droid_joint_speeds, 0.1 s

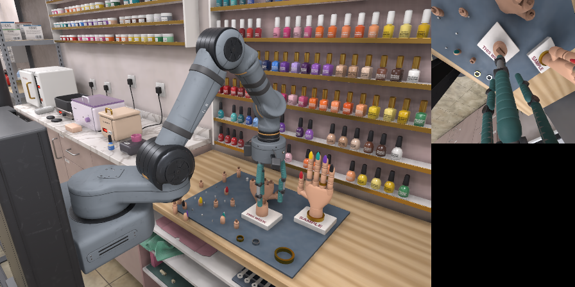R joints 46 -38 28 114 -12 43 -110, 505 -166 120, 2 -1 -100, 100 1 2, 64. Torso joints 762. Base. Camera -187 -622 620, 67 65 -36, 69 -72 -2

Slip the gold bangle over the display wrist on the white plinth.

[0.42, 0.08, 0.04, 0.26, 0.11, -0.37, -0.40, 0.41, 0.000, 0.000, 0.000, 0.00]
